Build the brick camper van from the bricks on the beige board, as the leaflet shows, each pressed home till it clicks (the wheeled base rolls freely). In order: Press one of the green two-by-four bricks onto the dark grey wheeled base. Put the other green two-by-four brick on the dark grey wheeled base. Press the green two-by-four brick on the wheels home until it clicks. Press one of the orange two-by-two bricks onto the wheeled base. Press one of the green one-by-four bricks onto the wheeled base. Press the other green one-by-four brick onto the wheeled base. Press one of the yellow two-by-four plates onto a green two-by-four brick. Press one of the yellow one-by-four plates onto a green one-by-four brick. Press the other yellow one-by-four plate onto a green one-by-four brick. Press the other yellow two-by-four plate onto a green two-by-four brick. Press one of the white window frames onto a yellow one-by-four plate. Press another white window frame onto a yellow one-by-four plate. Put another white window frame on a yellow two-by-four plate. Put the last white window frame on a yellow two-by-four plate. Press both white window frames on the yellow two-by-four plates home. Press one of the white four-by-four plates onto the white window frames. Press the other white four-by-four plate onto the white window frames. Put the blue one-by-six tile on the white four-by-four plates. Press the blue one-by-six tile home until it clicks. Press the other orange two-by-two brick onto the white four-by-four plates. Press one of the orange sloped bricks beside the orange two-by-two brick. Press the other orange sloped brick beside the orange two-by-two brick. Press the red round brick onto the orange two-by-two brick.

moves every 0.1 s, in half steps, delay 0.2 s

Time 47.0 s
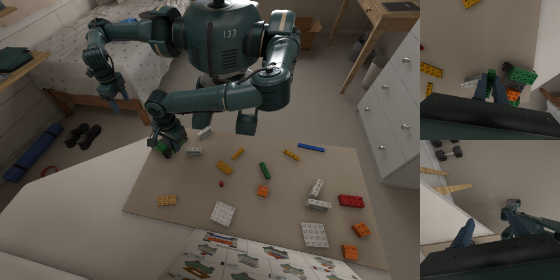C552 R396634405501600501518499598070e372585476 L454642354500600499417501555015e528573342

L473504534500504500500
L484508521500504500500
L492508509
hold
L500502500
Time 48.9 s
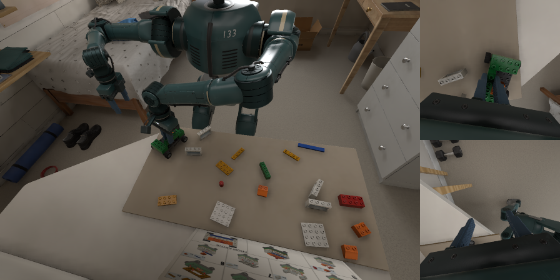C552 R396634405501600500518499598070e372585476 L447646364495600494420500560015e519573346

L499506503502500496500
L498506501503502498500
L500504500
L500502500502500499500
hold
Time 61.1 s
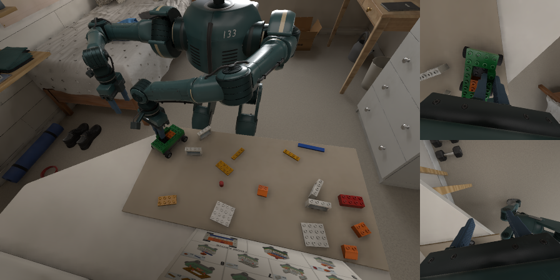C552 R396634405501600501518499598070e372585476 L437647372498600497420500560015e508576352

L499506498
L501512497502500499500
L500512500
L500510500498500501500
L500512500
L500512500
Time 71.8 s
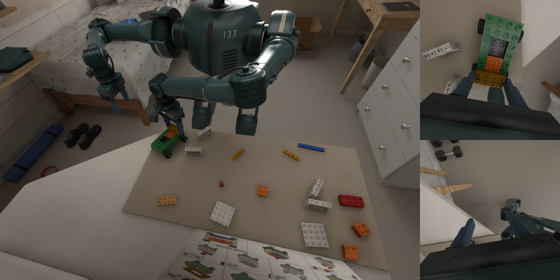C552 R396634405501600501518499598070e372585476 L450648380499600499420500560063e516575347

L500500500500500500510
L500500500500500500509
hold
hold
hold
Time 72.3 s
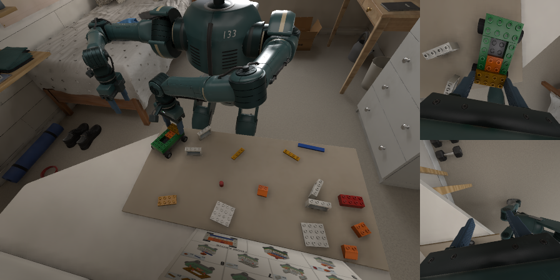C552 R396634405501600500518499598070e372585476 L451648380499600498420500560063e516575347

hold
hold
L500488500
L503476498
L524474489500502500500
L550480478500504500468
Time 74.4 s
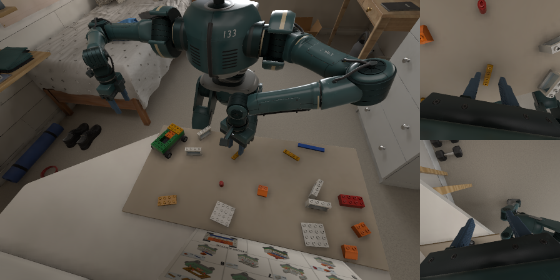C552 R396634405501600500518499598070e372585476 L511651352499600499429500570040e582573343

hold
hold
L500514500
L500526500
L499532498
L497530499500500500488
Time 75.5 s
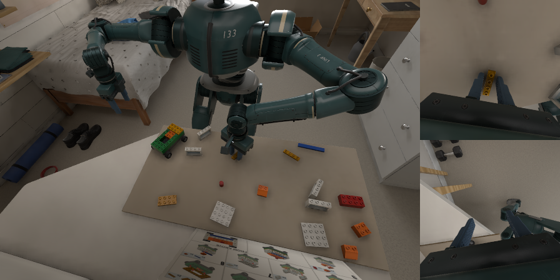C552 R396634405501600501518499598070e372585476 L511660352500600499429501570028e581578342

hold
hold
hold
hold
hold
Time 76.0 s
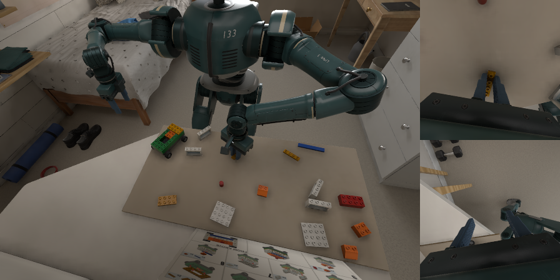C552 R396634405501600501518499598070e372585476 L511660352500600499429501570015e581579342

L498488501
L491474501
L474464503
L454462508500498500500
L429466513500496500500e427478482
L410470515500496500500
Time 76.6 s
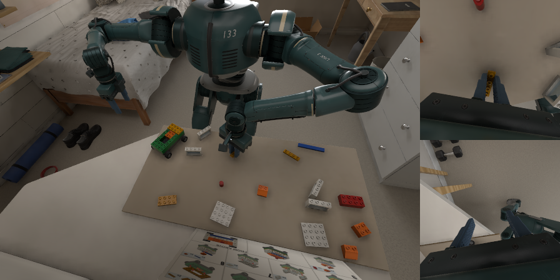C552 R396634405501600500518499598070e372585476 L509655352500600499429501570015e579576341

L399476517500494500500
L398480519501492502500
L398480519501492502500
L397480518500492500500
L399480517500492500500
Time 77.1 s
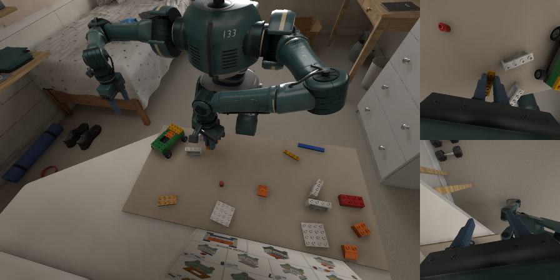C552 R396634405500600501518499598070e372585476 L484648356500600499425501566015e554573337

L402482517499494503500
L408484516499494503500
L418488515
L437496511500498500500
L456502507500498500500
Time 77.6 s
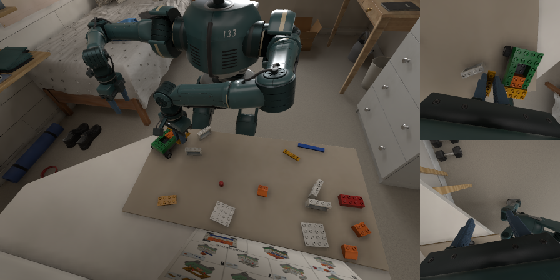C552 R396634405500600501518499598070e372585476 L457642361500600499421500561015e528573342

L472506504
L488508503
hold
L500502500
hold
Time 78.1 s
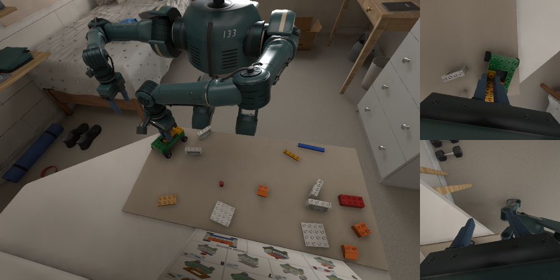C552 R396634405501600501518499598070e372585476 L446643364500600499420500560015e518575346

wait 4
L500508500497500502500
L501516502496500505500
L501514502e502500499
L500508500e497494502
L501502502e498496501
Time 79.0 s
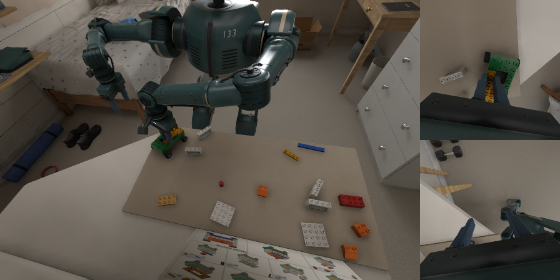C552 R396634405501600500518499598070e372585476 L446645364498600497420500560015e518575346

hold
L503504501
L501508502
L500510500
L500512500497500499500
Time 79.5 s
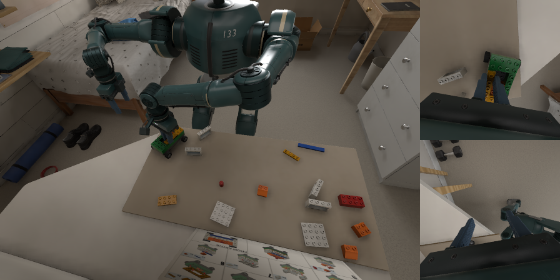C552 R396634405501600500518499598070e372585476 L446646364498600497420500560015e519575346

L500516500
L500518500500500500500
L500516500503500498500
L501516502505500497500
hold
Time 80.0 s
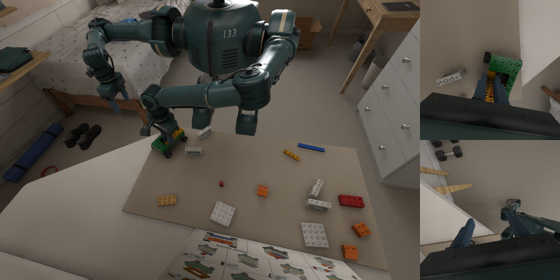C552 R396634405500600500518499598070e372585476 L446647364498600497420500560015e518576346

L501514502
L500508500
L501502502
hold
L500500500
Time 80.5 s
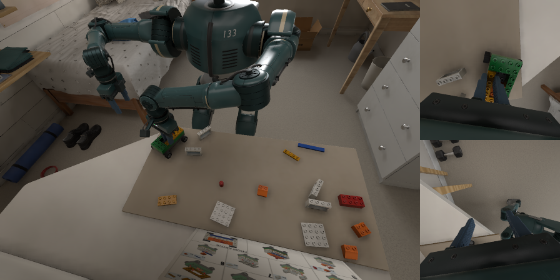C552 R396634405501600500518499598070e372585476 L446648364499600498420500560015e518576346

hold
hold
hold
L500502500500500500510
L500502500500500500509
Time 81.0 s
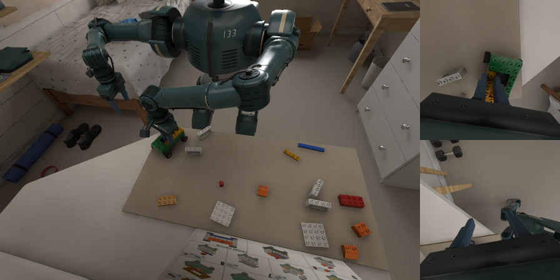C552 R396634405501600500518499598070e372585476 L446647364499600499420500560015e518576346

hold
hold
L500496500
L500486500
L504476500500498500500
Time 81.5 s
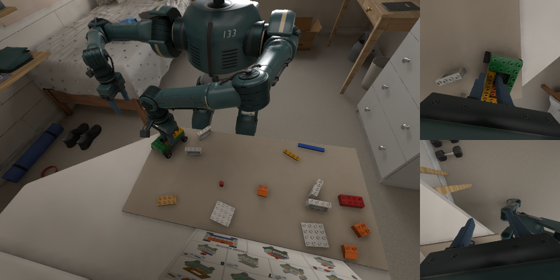C552 R396634405501600500518499598070e372585476 L446648364499600499420500560025e518576346

L521472497500494500500
L544474493500492500516
L570486490502484499500
L591498489502476499500
L597504488499472498500
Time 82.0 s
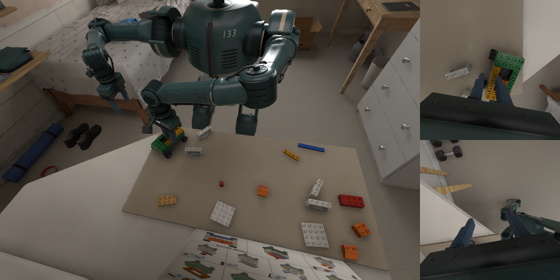C552 R396634405501600500518499598070e372585476 L451642363499600499418500557026e523572344

L597506488499470498500
L594508487502468499500
L592508488502466499500
L592508488499466498500
L591508489499464498500
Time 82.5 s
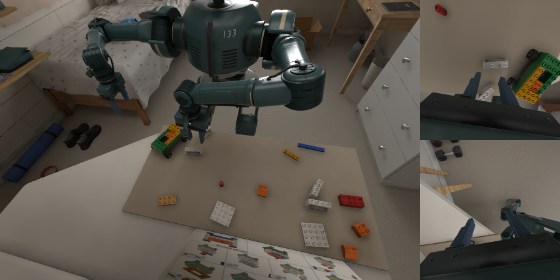C552 R396634405501600500518499598070e372585476 L477643360499600499406499533040e547570338

L590506488502462499500e592496512
L590506488502462499500e593496518
L588506489500464500500
L588508489499464498500
L591508489501462497500
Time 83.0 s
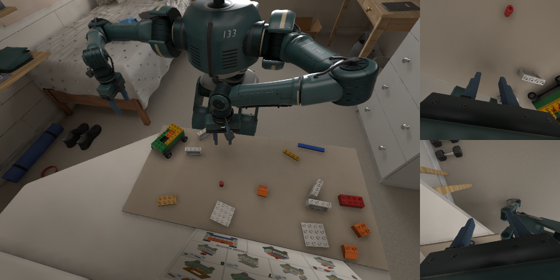C552 R396634405501600500518499598070e372585476 L502644356499600499400499499040e573569340

L590506488502462499500
L588506489500464500500
L590506488499464498500
L592506488499466498500
L592508488500466500500
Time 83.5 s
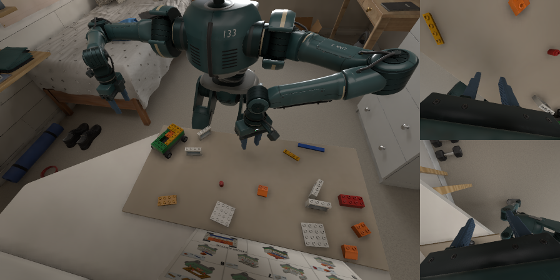C552 R396634405501600500518499598070e372585476 L527646353499600499407499464040e600573352

L592508488502468499500
L591506487501472497500
L585508488499476498500
L576510488499480498500
L560512491499486498500
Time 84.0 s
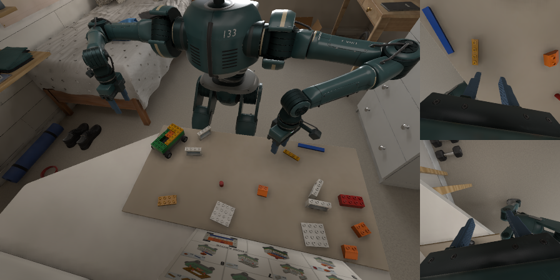C552 R396634405501600500518499598070e372585476 L553648350500600500422499437040e622581376

L543514494500492500500
L524514498500496500500
L511510498
L503506498
hold
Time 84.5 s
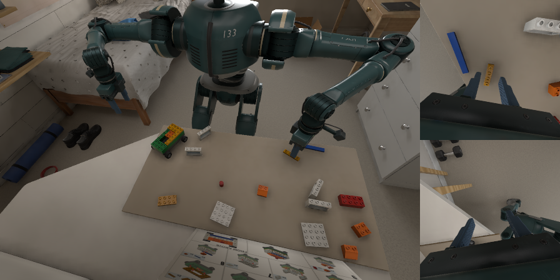C552 R396634405501600500518499598070e372585476 L567652348499600499430499428040e628585391

hold
hold
L498512501
L498526501
L499532498
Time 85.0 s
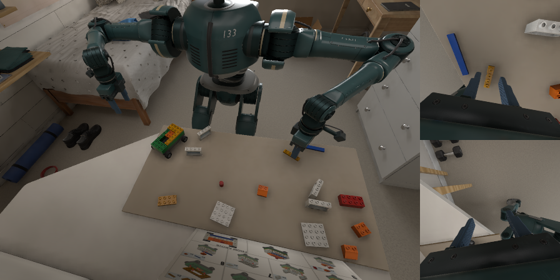C552 R396634405501600500518499598070e372585476 L568653348500600499430499428040e628585391

L500530500500498500488
L500522500
L500512500500500500500
hold
L500502500
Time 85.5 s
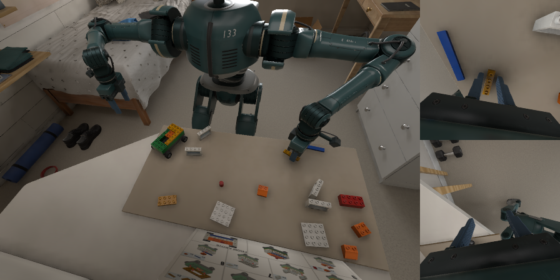C552 R396634405501600501518499598070e372585476 L567660348500600499431499428028e628584389

L500500500500500500472
L500500500
hold
hold
hold
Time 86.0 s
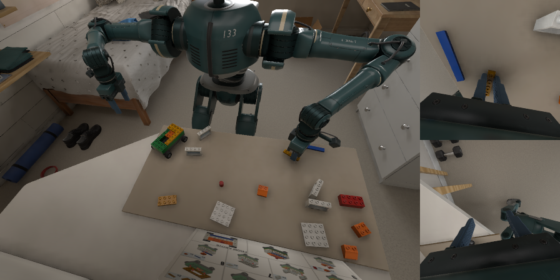C552 R396634405501600501518499598070e372585476 L568660348500600499431500428015e627584388

hold
L497488499
L491476501500502500500
L475468505500506500500
L454466508500508500500
L431472512500514500500
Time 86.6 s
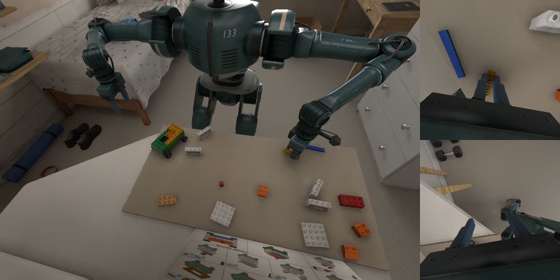C552 R396634405501600500518499598070e372585476 L566657348500600499430499429015e627584388

Re499500498 L412480516500520500500e456476412
L407486519500526500500e440472403
L407488519500528500500e434470406
L408490516501528502500e421476411
L410492515501530502500e414476418
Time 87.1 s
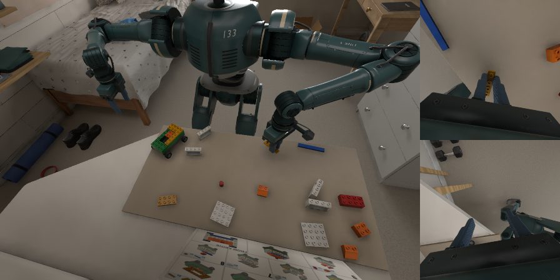C552 R396634405500600501518499598070e372585476 L544651352501600499418500443015e618579370

L410492515501532502500
L410492517501532502500
L410492517500534500500
L411490514500534500500
L411490514501534502500e406486464
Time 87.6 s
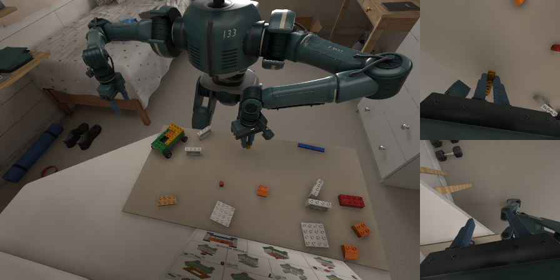C552 R396634405500600501518499598070e372585476 L519648356500600499405500469015e593573348

L412492516501536502500e402486474
L412492516500536500500
L414492515500534500500
L412490516501534502500
L411490514499534503500
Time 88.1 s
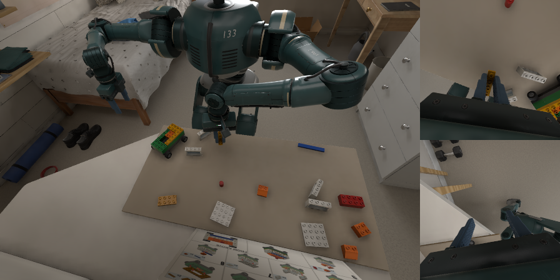C552 R396634405500600501518499598070e372585476 L494646361501600499400501502015e565570339

L411492514499532503500
L410492515500532500500
L408492516500532500500
L408490516499530503500
L408490516499528503500
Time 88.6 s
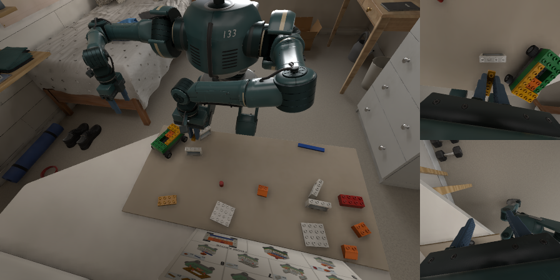C552 R396634405500600501518499598070e372585476 L470643365501600499406501534015e540572339

L408492516500526500500
L414494515500522500500
L424496512499518503500
L440502509499512503500
L457508506498508501500
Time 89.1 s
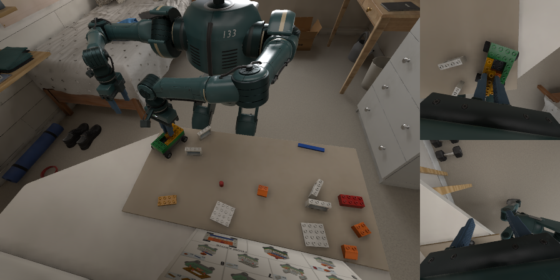C552 R396634405500600501518499598070e372585476 L445641370500600499417501556015e517574347

L476510502
L489508502
L497506499
hold
L500500500
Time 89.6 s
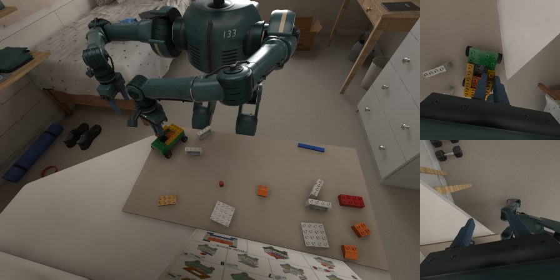C552 R396634405501600501518499598070e372585476 L437643371500600499420501560015e508576352

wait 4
L499508498499500503500
L499516498498502504500
L500514500
L500506500498500501500
L501502502
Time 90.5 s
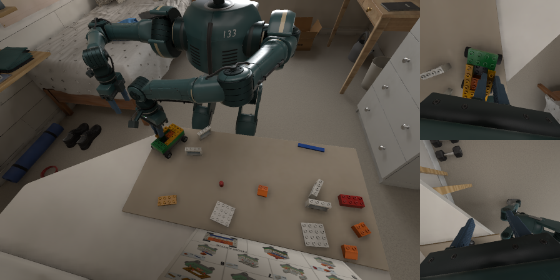C552 R396634405501600500518499598070e372585476 L436645371498600498420500560015e509577352

L504502502
L503504501
L500508500
L500510500
L500512500
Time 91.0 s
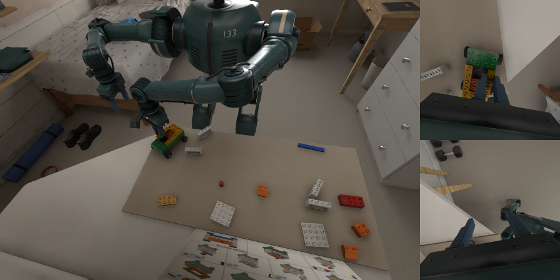C552 R396634405501600500518499598070e372585476 L437646371498600497420500560015e509577352

L500516500
L500518500
L500516500502500499500
L500514500503500498500
L501514502504500495500
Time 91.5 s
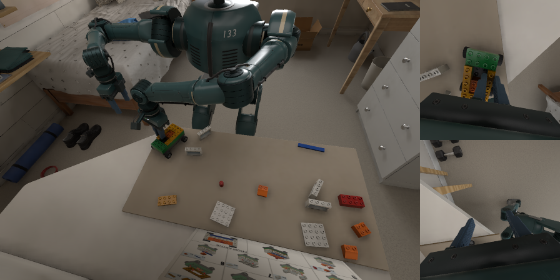C552 R396634405501600500518499598070e372585476 L437647371498600497420500560015e509578352

hold
L501508502
L501502502502500499500
L501500502
hold
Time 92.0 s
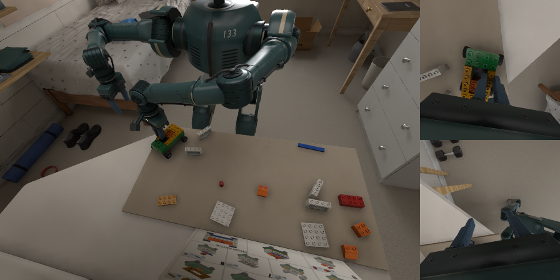C552 R396634405501600500518499598070e372585476 L437647371499600499420500560015e508579352

hold
L500500500500500500510
L500500500500500500509
hold
hold
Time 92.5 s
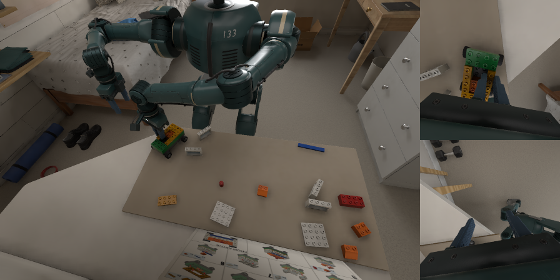C552 R396634405501600500518499598070e372585476 L437647371499600499420500560019e508579352

R502500499500500500518 L500498500
R505494493500498500500 L500488500
R511490482500494500500 L503476498
R520492463500488500500 L522470490
R529500446500482500500 L544472477500498500540
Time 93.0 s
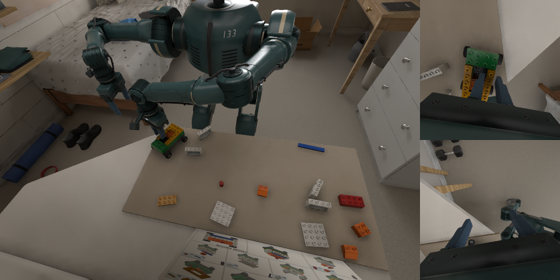C552 R397633404501600500517499599087e372585475 L437645371499600499420500560024e509578352

R540508433500472500500 L569482463500496500540
R544514424500464500500 L587496455500494500540
R545516421500458500500 L596502450500494500540
R545516421499456498500 L597502449502492499540e595488468
R544514424497454499500 L596502450501492497533
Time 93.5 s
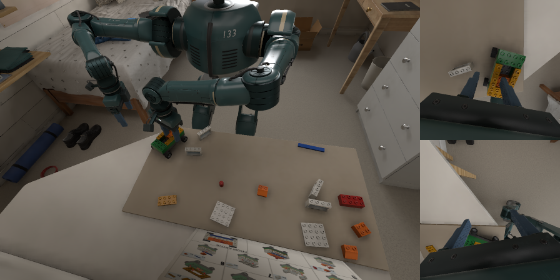C552 R406635387500600501492499600088e369571454 L454641363499600499418500558050e523574344

R545514426497452499500 L596502450499492498500
R543516427500452500500 L596502450500492500500
R541514428500452500500 L596502450502490499500
R541514428499450498500 L596504450501490497500
R541514428499450498500 L594502451499490498500
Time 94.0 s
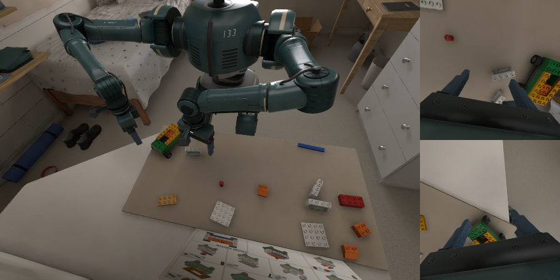C552 R418639367500600501450499586088e375564426 L480641348499600499414499551088e551572338

R541514430498450501500 L594502451500490500500
R541514430498450501500 L595502452500490500500e593498525
R541514428500452500500 L595502452501490497500
R541514428500452500500 L594502451501490497500
R543514427497454499500 L595504448500490500500
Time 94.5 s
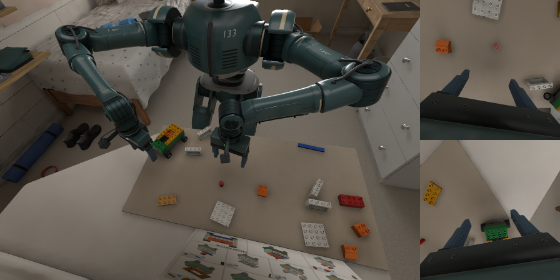C552 R429643347500600501415499553088e385566406 L507642335499600499409500542088e578572341

R542514425497456499500 L596502450500490500500
R544514424500456500500 L596502450499490498500
R544516424500458500500 L594502451499492498500
R541516428497466499500 L594502451499492498500e547500538
R535516436497474499500 L596502450500492500500
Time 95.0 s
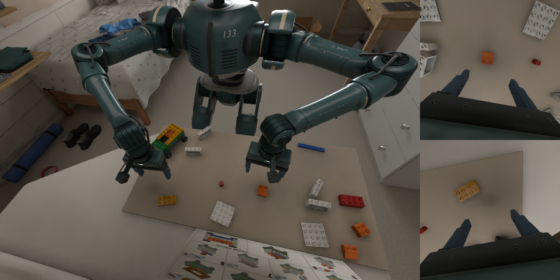C552 R441647326500600502401500513088e401572389 L533642321500600499406500534088e599575351

R527518450498482501500 L595502448500492500500
R520518463498488501500 L593504449500492500500
R510514478500494500500 L585504456499494498500
R503512489500498500500 L573504463499496498500
L556508470
